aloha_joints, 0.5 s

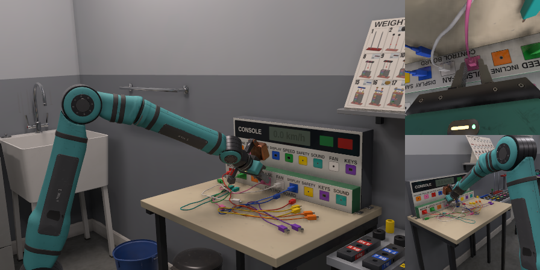R joints 3 13 104 44 21 -55, 910 6 52, 73 21 -66, -27 96 0, 27. Camera 67 -1405 531, 38 91 -18, 92 -39 -4
[0.058, 0.223, 1.816, 0.760, 0.368, -0.952, 0.24]

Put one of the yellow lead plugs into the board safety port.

[0.068, 0.192, 1.818, 0.720, 0.396, -0.913, 0.24]
